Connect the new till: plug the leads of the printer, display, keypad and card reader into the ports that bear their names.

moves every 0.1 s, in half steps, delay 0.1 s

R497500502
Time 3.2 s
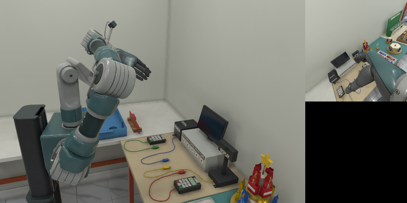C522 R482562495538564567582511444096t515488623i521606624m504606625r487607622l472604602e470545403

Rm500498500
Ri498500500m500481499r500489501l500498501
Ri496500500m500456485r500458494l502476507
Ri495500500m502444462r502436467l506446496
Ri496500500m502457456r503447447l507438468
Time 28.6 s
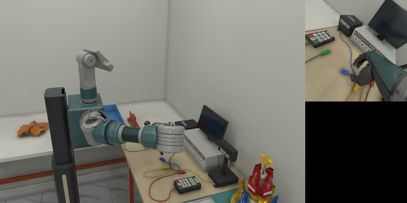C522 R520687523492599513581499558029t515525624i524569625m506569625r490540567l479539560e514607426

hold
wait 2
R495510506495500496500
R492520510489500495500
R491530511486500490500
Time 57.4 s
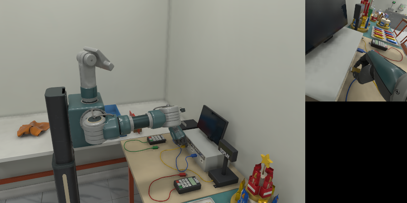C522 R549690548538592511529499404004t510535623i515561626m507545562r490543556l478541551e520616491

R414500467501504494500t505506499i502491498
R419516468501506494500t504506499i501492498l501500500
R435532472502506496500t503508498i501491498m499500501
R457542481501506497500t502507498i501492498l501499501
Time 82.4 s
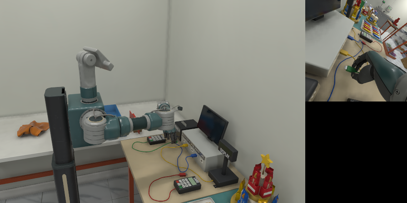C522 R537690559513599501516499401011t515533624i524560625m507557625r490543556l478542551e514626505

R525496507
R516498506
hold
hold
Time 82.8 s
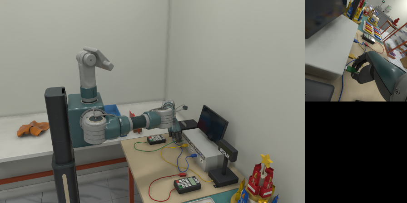C522 R542689560513599501516499401011t515533624i524560625m507557625r490543555l478542551e512626508

hold
R502498499
R503500501
R504500502
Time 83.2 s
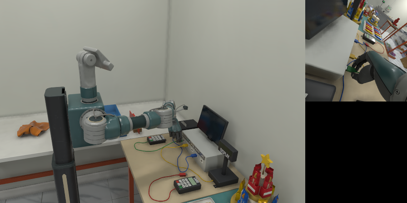C522 R543689560513599501516499401011t515533624i524560625m507557625r490543555l478542551e512626508

R504500502
R506498501
R506498501
hold
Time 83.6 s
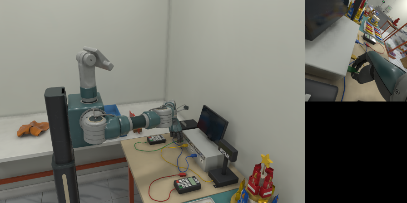C522 R544690561513599501516499401011t514533624i524560625m507557625r490543555l478542551e512626509

hold
Rt502514496i498492498m499493497r499500500
R504500502t503519494i498489497m499491496
R505498504t503520493m499490495
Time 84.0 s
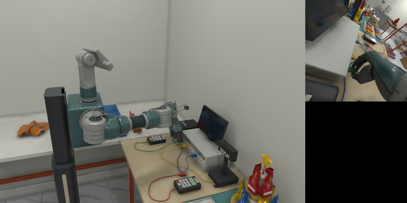C522 R544690561512599501516499401010t514533624i524560626m506557625r490543556l478542551e512626509

R505498504t503520493
R508498504i498488496
hold
hold
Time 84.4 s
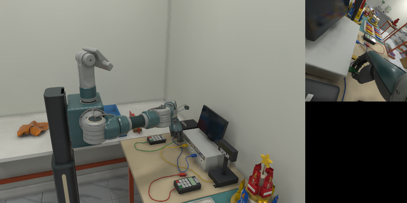C522 R544690561512599501516499401010t514534624i524561626m506557625r489543556l478542551e511626510

R511498505
R515498507
R517498510
R517498510
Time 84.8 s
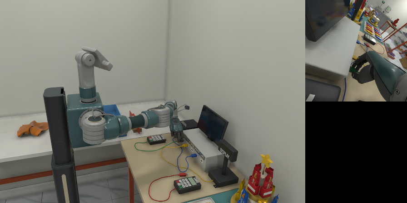C522 R545689561511599500516499401010t513534624i524561626m506557625r489543556l478542551e510627511

R520498511
R521498510
Re496506505
hold
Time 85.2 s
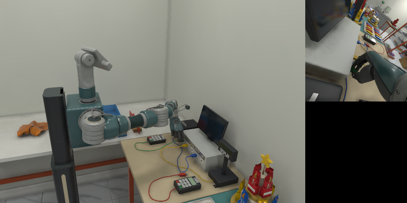C522 R546689562511599500515498401010t513535624i524562626m505558626r489543556l478542551e509627512

R513498508
hold
hold
R505498504
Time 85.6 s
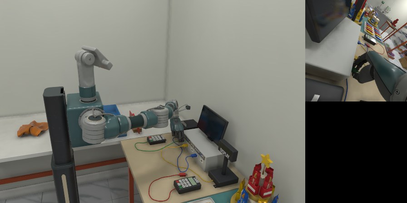C522 R546689562511599500515498401010t513536624i524562626m505558626r489543556l478542551e509628512

R497500499t504514495i498488496m500490496
R493500497t503513496i499489497
R492500496t503512496i499490497m500492497
R491498497t503512496i499491497
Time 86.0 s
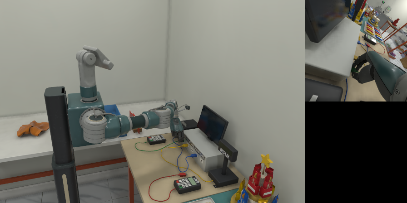C522 R546690561513599501516499401010t514534624i525560626m506557625r489543556l478542551e511627510

Rt502512496
hold
Rt502512497i498493498
Rm500494498
Rt501507498i498497499m500499499r500499502l500499501
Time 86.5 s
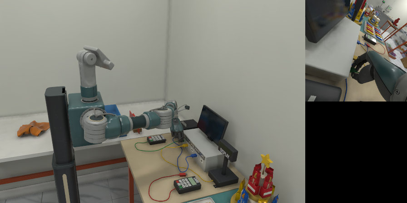C522 R545690561513599501516499401011t515533625i524560626m507556626r489543556l478542551e512627509

Rt500498499i499503499m500507499r501498506l501498505
Rt500493500i500508499m500512500r501497507l501497506
Rt500492500i500508499m500512500r500499508l501498506
R497500499i500507500m500507501
Ri500503500
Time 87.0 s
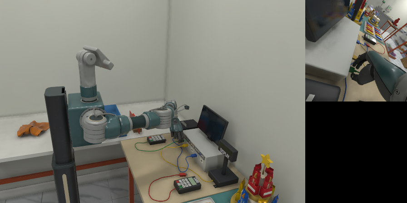C522 R545689561513599501516499401027t515527624i524568625m507568625r490540564l478539557e511627509

Rl500500502
Ri500499500r500500501
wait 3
R497496499
R494480495
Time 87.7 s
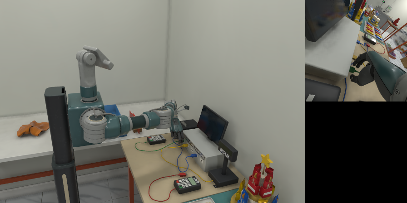C522 R545690561513599501516499401030t515524624i524569625m507569626r490540566l478539560e511627509

R490464485
R486458459
R483462429e541460425
R484476407500502500500
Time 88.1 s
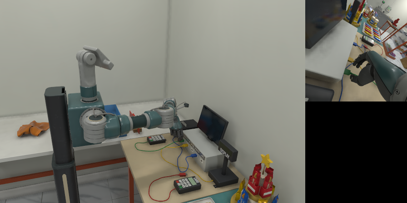C522 R542683555513599501516499401030t515524624i524569625m507569626r490540566l478539560e517621498

R486492395500504500500
R486500393500506500500
R486502393500506500500
R486502393499506498500e500390430
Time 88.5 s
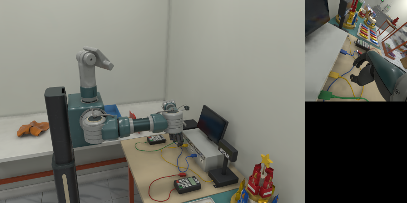C522 R540681533514599502513500401030t515524624i524569625m507569626r490540566l478539560e524618475

R485502394499506498500e485350447
R485498391499508498500e485406433
R486508395500506500500e493474417
R490518412500506500500
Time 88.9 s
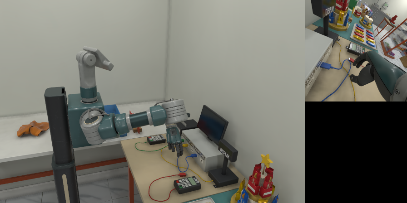C522 R537682510516599501509500400030t515524624i524569625m507569626r490540566l478539560e521598460

R492524432
R493522459
R494514477500502500500e502518474
R495506489e501514484
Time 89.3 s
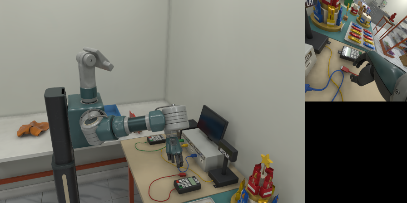C522 R535686496516599501507500400030t515524624i524569625m507569626r490540566l478539560e521600451

R498502494e500508493
hold
R498500501
hold
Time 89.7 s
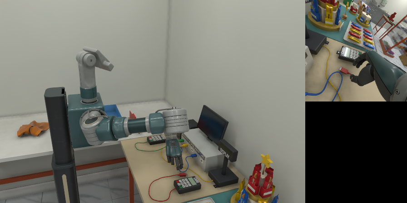C522 R535687495516599501506500400030t515524624i524569625m507569626r490540566l478539560e521601450

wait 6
R502510503t500502500m500498499
R508524502t500506499i500498500m500496499r500500498l501500499
R512538499497498499500t500501500i500500501m500499500r500500499l501500500
R512544499t500505499i500498500m500498500l501500499
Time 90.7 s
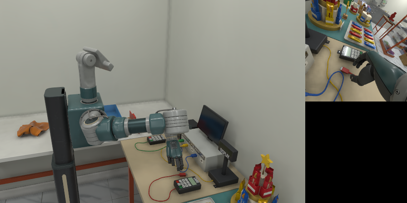C522 R537691495516599501506500400025t515527624i524568625m507566625r490540565l479539559e522604451

R508542502t500499500m500500501r500500501l500500501
R504534499
R500522500
R498512501
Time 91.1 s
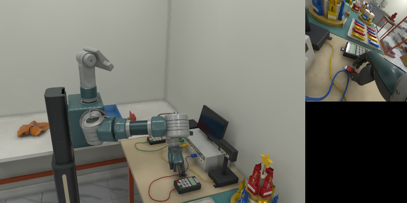C522 R539699495516599500507499400024t515528624i524567625m507566626r490540566l479539560e523609453

R498506501
R498502501
hold
Rm500500499
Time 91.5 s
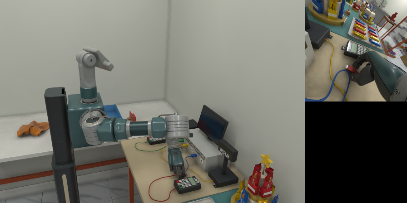C522 R539701495516599500507499400024t515527624i524567625m506566625r490540566l478539560e523610454

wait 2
R498500501t500503500i500495500m500495500
Rm500496500
Rt500503500m500496500
Rt500503500i500495500m500495500
Ri500495500
